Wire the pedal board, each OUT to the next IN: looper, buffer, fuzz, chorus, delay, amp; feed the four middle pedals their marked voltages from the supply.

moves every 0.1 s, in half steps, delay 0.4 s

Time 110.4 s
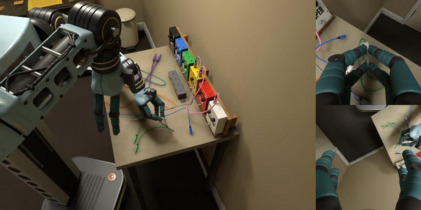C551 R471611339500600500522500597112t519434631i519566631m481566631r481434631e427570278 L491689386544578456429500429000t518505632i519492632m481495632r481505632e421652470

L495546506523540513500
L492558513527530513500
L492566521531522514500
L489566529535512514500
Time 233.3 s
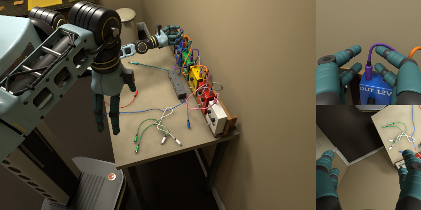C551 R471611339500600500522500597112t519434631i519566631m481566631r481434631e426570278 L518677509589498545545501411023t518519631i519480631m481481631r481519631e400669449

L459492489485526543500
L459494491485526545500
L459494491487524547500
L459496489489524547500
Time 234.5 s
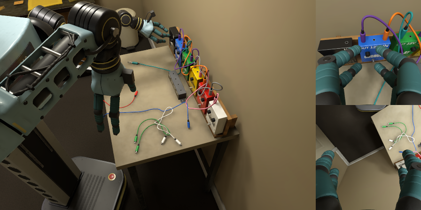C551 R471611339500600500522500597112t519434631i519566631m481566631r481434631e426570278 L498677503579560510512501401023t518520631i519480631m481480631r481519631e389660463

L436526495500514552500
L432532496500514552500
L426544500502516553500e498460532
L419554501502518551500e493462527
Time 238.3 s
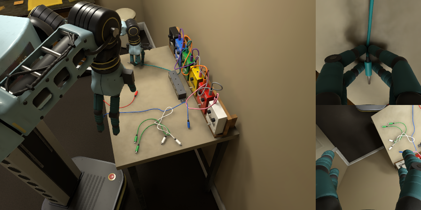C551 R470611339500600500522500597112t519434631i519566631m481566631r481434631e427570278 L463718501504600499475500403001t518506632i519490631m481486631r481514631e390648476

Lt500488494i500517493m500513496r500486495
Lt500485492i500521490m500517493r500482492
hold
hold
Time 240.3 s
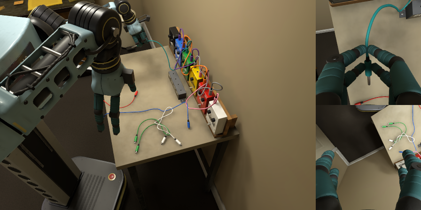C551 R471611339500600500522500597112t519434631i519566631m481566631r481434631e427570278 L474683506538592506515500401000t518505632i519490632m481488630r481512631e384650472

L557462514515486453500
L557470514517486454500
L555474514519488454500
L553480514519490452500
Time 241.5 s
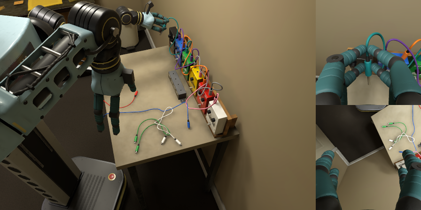C551 R471611339500600500522500597112t519434631i519566631m481566631r481434631e426570278 L502666515585538537539504408000t518505632i519490632m481488631r481512631e391664457

L538516516523494458500
L525514513515494470500
hold
hold
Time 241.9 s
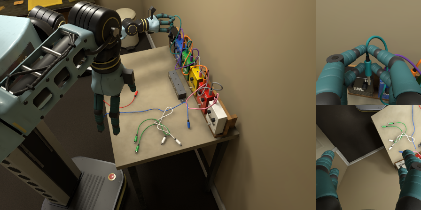C551 R471611339500600500522500597112t519434631i519566631m481566631r481434631e426570278 L510667518590511543543505410000t518505632i519490632m481488631r481512631e396666455

L498498498502500498500t500482490
hold
hold
L496506500502500500500t500479488i500530482m500525486r500474486
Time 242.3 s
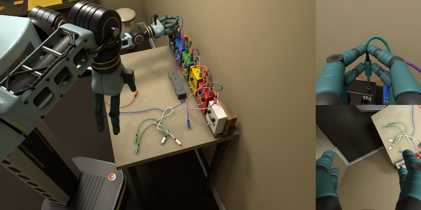C551 R471611339500600500522500597112t519434631i519566631m481566631r481434631e426570278 L515669520589494546546505411000t518505632i519490632m481488631r481512631e399665458

L494512499502500498500t500472481i500539471m500535477r500465476
L494518499t500471480i500540470m500536475r500464475
L496520500
L498522500
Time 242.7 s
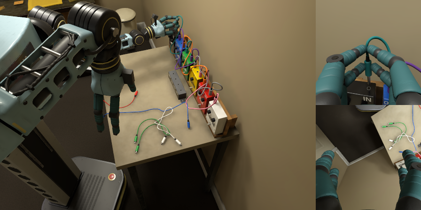C551 R470611339500600500522500597112t519434631i519566631m481566631r481434631e426570278 L515669520589493545546506411000t518505632i519490632m481488631r481512631e399664458

L498524500
L498526500
L500528500
L500532500
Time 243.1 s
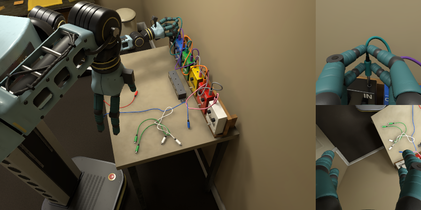C551 R471611339500600500522500597112t519434631i519566631m481566631r481434631e426570278 L514672520589492545546506411000t518504632i519490632m481488630r481511630e399664459

L502532502
L502530500
L502530502
L502530502
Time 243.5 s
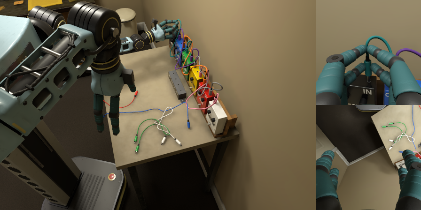C551 R470611339500600500522500597112t519434631i519566631m481566631r481434631e427570278 L514676520589492545546506411000t518504632i519490632m481488630r481511630e400663460

L502522502500500502500
L502520502
hold
hold
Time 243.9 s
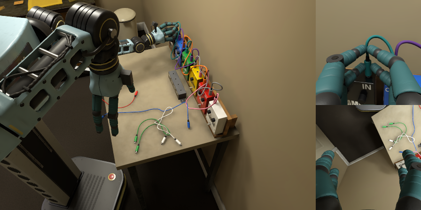C551 R470611338500600500522500597112t519434631i519566631m481566631r481434631e427570278 L514679520589491545546506411000t518504632i519490632m481488630r481511630e401663461

hold
L500510502
L498504500
L498500500
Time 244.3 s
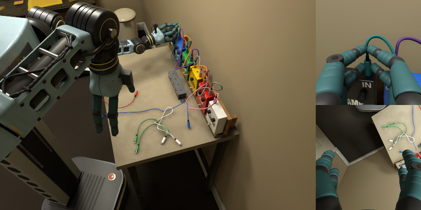C551 R470610338500600500522500597112t519434631i519566631m481566631r481434631e427570278 L514679520589490545546507411000t518504632i519490632m481488630r481511630e402663461

L498496500
hold
hold
hold
hold
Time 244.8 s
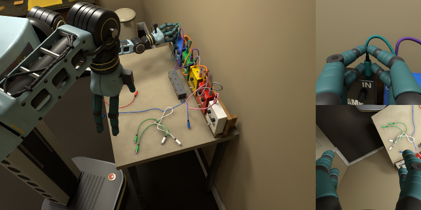C551 R470611338500600500522500597112t519434631i519566631m481566631r481434631e427570278 L514679520589491545546507411000t518504632i519490632m481488630r481511630e400663460

Lt500475483i500537474m500533479r500467478
L498498500t500490492i500521487m500519490r500482490
Lt500508498i500499497m500500499r500501499
Lt500514499i500491499m500493500r500508500
Lt500514500i500489500m500492501r500508501
Lm500492501r500508501
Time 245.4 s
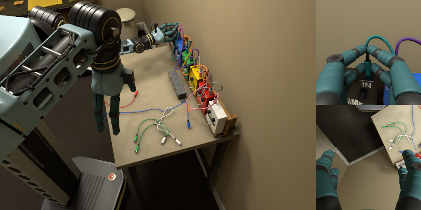C551 R471611339500600500522500597112t519434631i519566631m481566631r481434631e427570278 L514679520589492545546506411000t518505632i519490632m481488630r481511630e400663460

Lt500503501i500496501m500497501r500503501
Li500499500
Lt500499500m500501500r500499500
hold
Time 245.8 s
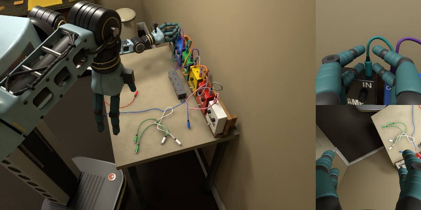C551 R471611339500600500522500597112t519434631i519566631m481566631r481434631e426570278 L514679520589492545546506411019t518518631i519483631m481482631r481518631e400663460

hold
L477494489498500502500
L458490481495498508500
L448488478490496519500
L448486480485494530500m500501500r500498500
L452486483480494538500t500496499i500506498m500507498r500493498e489536418
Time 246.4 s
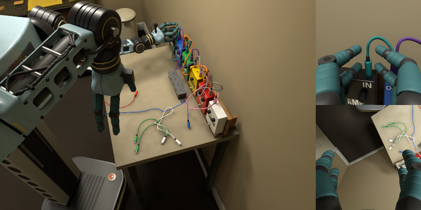C551 R471611339500600500522500597112t519434631i519566631m481566631r481434631e426570278 L514679520589492545546506411022t518519631i519481631m481481631r481520631e399663460

L449488484477494542500t501500500i500500501m500501500r500499500e503530424
L447492488475494545500t500496499i500506499m500506498r500494498e504520446
L443494490473496545500t500501501i500499501m500498501r500502501e503510470
L441496491473498545500e496500498
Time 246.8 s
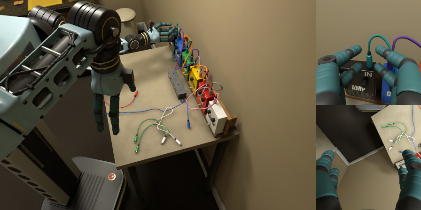C551 R470610339500600500522500597112t519434631i519566631m481566631r481434631e426570278 L506678517588508547547506412021t518519631i519482631m481482631r481518631e393668450

L441496491473500545500m500497501r500503501e492492521
L443498492475504545500i500498500
L443500492475508545500
L443502492475514545500
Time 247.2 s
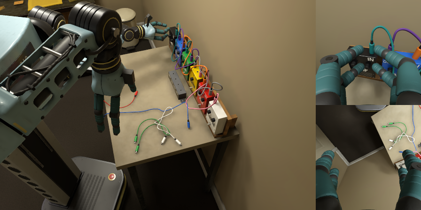C551 R471611339500600500522500597112t519434631i519566631m481566631r481434631e427570278 L498677515582535546548505412017t519518631i519484631m481484631r481516631e393670443

L443504492477518546500
L443504492479522544500
L443504492481526544500
L443506492483530542500
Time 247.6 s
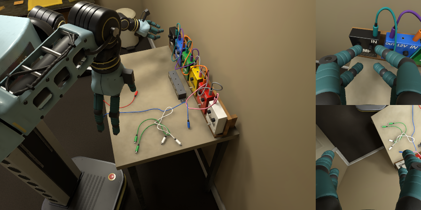C551 R471611339500600500522500597112t519434631i519566631m481566631r481434631e427570278 L489678513571560537544504410020t519518631i519482631m481482631r481518631e391668450

L441508491485532541500
L441510491488534539500
L441510491490536539500
L441512491492540537500
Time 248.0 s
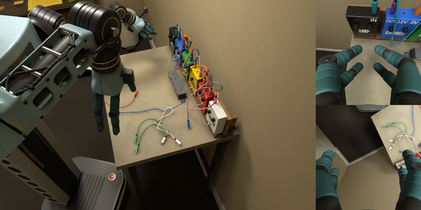C551 R471611339500600500522500597112t519434631i519566631m481566631r481434631e427570278 L480679512558578522531503405020t519518631i519482631m481482631r481518631e388662459

L439512491494542536500
L437514491496542532500
L435516489499542530500
L433516488501544528500
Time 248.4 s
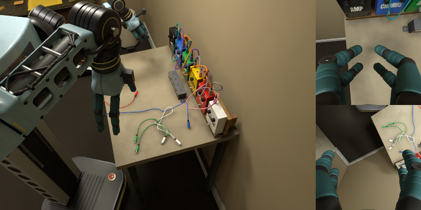C551 R471611339500600500522500597112t519434631i519566631m481566631r481434631e427570278 L470682510543590507512502401020t519518631i519482631m481482631r481518631e386657466

L431518488503546527500
L429518488505546525500
L427520488505548523500
L423522489506548519500
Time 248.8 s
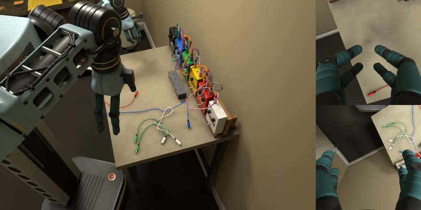C551 R471611339500600500522500597112t519434631i519566631m481566631r481434631e427570278 L460685509528596498488501401020t519518631i519482631m481482631r481518631e383652469

L419526489506550517500
L417528491506550515500e443474488
L413532490507550513500
L411536490507550511500
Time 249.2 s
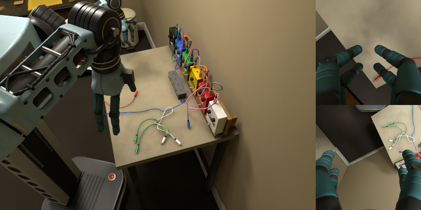C551 R471611339500600500522500597112t519434631i519566631m481566631r481434631e427570278 L448688507515599495463501407020t519518631i519482631m481482631r481518631e377649470

L408540492505552507500e444490462
L410548492504552504500e451502452
L414554494504552504500e460514445
L428560494504548502500e474520449
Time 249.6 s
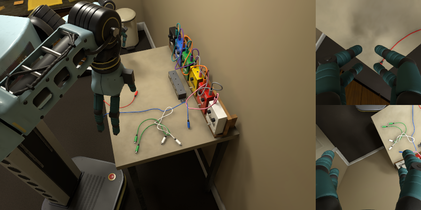C551 R470611339500600500522500597112t519434631i519566631m481566631r481434631e427570278 L435693506506600496439501421020t519518631i519482631m481482631r481518631e367645467

L446560494502542502500e484518462
L468544494
L482526498500516502500
L492510497
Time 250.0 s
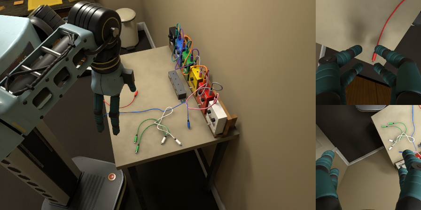C551 R470611339500600500522500597112t519434631i519566631m481566631r481434631e427570278 L422701505503600497419501441020t519518631i519482631m481482631r481518631e360646459

hold
hold
hold
L498516498502498498500
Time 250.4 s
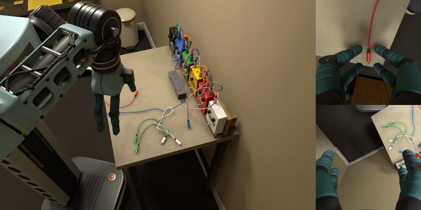C551 R471611339500600500522500597112t519434631i519566631m481566631r481434631e427570278 L418707504502600496413500451020t519518631i519482631m481482631r481518631e359648456

L500536498
L500550498
L498552498
L498544498
L498532498
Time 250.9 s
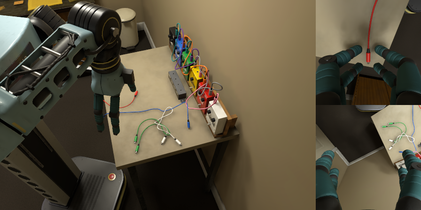C551 R470611339500600500522500597112t519434631i519566631m481566631r481434631e427570278 L418709504502600497413500451020t519518631i519482631m481482631r481518631e360648455

L498518498
L498508500
hold
Lt500494500i500504500m500505500r500495500
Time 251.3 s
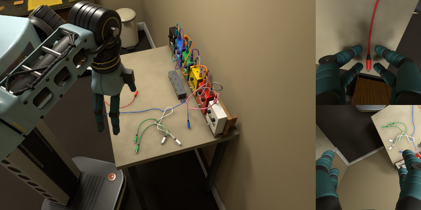C551 R471611339500600500522500597112t519434631i519566631m481566631r481434631e427570278 L418716504502600497413500451020t519518631i519482631m481482631r481518631e361650455

hold
Lt500494499i500504500m500505500r500495500
Lt500494499i500504500m500505500r500495500
Lt500494500i500504500m500505500r500495500
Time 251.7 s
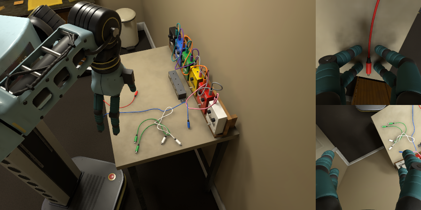C551 R470611339500600500522500597112t519434631i519566631m481566631r481434631e427570278 L418718504502600497413501451020t519518631i519482631m481482631r481517631e361651455

Li500504500m500505500r500495500
Lt500496500i500504500m500501500r500499500
Lt500495500i500504500m500500499
Lt500495500i500504500m500500499
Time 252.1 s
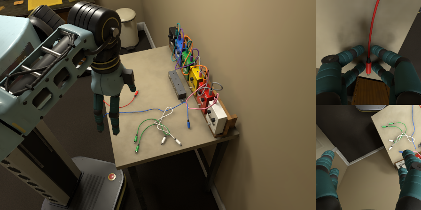C551 R470611339500600500522500597112t519434631i519566631m481566631r481434631e427570278 L418718504502600497413500451007t519510631i519487631m481488631r481513631e361651455

Lt500495500i500505500
L498502498
Lt500496499i500507500
Li500508499
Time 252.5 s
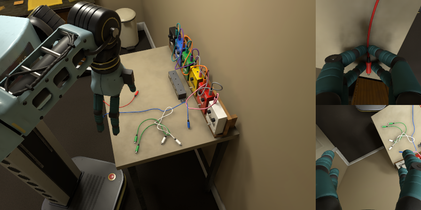C551 R470611339500600500522500597112t519434631i519566631m481566631r481434631e427570278 L418718504502600497413500451000t519505631i519491631m481488632r481513632e361651455

Li500509499
Lt500494497i500508496m500505498r500495498
Lt500492496i500510495m500507497r500492497
Lm500507498
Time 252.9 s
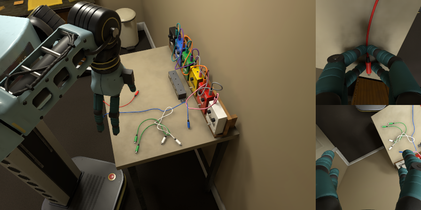C551 R470611339500600500522500597112t519434631i519566631m481566631r481434631e427570278 L418718504502600497413501451000t519504633i519491633m481488631r481512631e361651455

hold
Le505506494
L498500500e523538470
Le551572443
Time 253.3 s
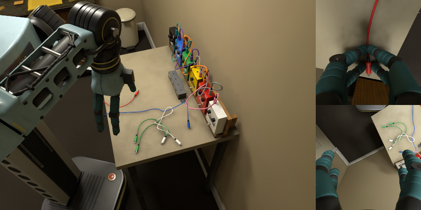C551 R470611339500600500522500597112t519434631i519566631m481566631r481434631e427570278 L418718504502600497413501451000t519504632i519492633m481489631r481511631e361651454

Le579592424
Le602594419
Le620584421
Le633570428
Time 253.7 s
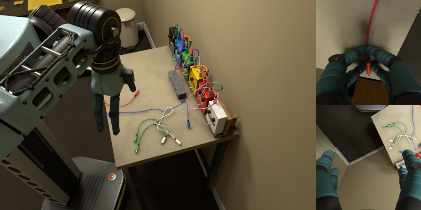C551 R470611339500600500522500597112t519434631i519566631m481566631r481434631e427570278 L418718504503600497413501451000t519504632i519492633m481489631r481511631e364655451

Le642554437
Le647538446
Le652522457
Le655506467
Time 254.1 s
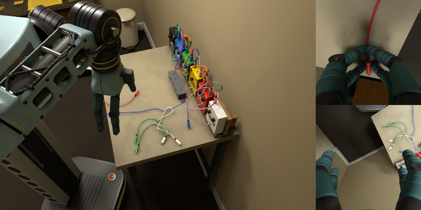C551 R471611339500600500522500597112t519434631i519566631m481566631r481434631e427570278 L418718505503600498413502451000t519504632i519492633m481489631r481511631e381669439

Le657492477
Le658476488
Le657460499
Le654442511
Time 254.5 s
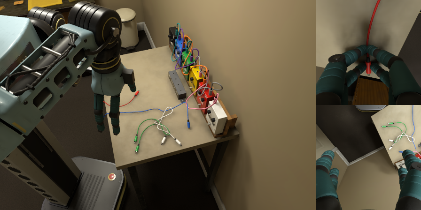C551 R471611339500600500522500597112t519434631i519566631m481566631r481434631e427570278 L418718505504600498413502451000t519504632i519492633m481489631r481511631e404674432

Le648426523
Le639412534
L499498492496498502500e620406542
L499482492492494499500e584422542
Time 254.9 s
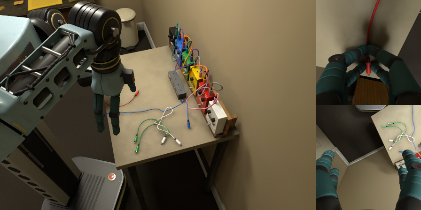C551 R471611339500600500522500597112t519434631i519566631m481566631r481434631e427570278 L418718505504600498413502451000t519504632i519492633m481489631r481511631e428669431

L503464492488488497500e552442538
L509446493483478492500
L515436494477468485500
L525430491474462481500
